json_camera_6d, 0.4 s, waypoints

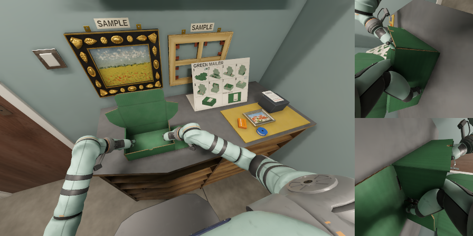R -45 94 657, -8 -1 100, -98 19 -8, 0, tips 9 30 105, 19 40 104, 4 41 104. L -251 137 605, -17 20 97, -96 18 -21, 6, tips 10 -31 102, 17 -48 103, 4 -50 103. Base. Head -18 44. Camera 565, 2 -68 -74
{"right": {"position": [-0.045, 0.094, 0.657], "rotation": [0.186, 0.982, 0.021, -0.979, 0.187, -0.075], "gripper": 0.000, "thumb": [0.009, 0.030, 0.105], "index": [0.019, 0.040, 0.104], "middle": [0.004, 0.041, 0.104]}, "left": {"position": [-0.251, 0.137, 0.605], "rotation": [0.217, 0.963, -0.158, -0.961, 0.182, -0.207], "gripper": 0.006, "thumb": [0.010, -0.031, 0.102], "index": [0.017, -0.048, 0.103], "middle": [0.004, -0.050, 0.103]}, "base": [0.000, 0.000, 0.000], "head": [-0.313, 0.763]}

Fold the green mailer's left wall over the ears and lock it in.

{"right": {"position": [-0.044, 0.100, 0.664], "rotation": [0.189, 0.982, 0.030, -0.979, 0.191, -0.076], "gripper": 0.000, "thumb": [0.016, 0.051, 0.096], "index": [0.017, 0.034, 0.101], "middle": [0.004, 0.038, 0.102]}, "left": {"position": [-0.252, 0.145, 0.619], "rotation": [0.207, 0.967, -0.148, -0.965, 0.177, -0.193], "gripper": 0.000, "thumb": [0.013, -0.039, 0.100], "index": [0.017, -0.047, 0.103], "middle": [0.004, -0.052, 0.103]}, "base": [0.000, 0.000, 0.000], "head": [-0.312, 0.764]}
